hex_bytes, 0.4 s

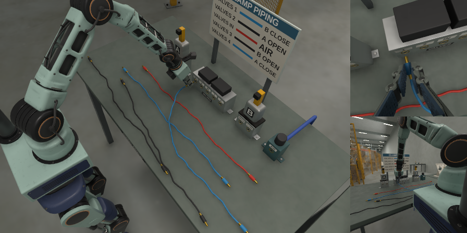R 65 942 882, 34 90 26, 60 0 -80, 12. Base. Camera 1008, 0 81 59, 100 0 0

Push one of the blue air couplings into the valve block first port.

8A77FB84C800800800FF6800800800
